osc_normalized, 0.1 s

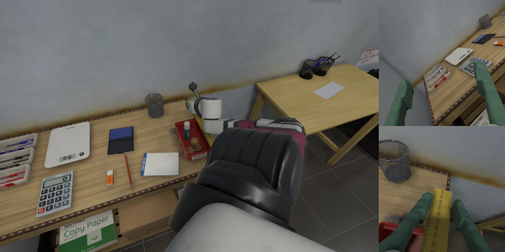R 337 -645 130, 57 -58 -58, -71 -70 0, 32. L 582 173 208, 44 -89 -7, -85 -40 -35, 100. Camera 84 -72 671, 29 -61 -74, -90 -43 0

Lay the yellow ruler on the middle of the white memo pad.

[0.044, 0.068, 0.019, -0.001, -0.001, -0.013, 0.54, 0.000, 0.000, 0.000, 0.000, 0.000, 0.000, -1.00]
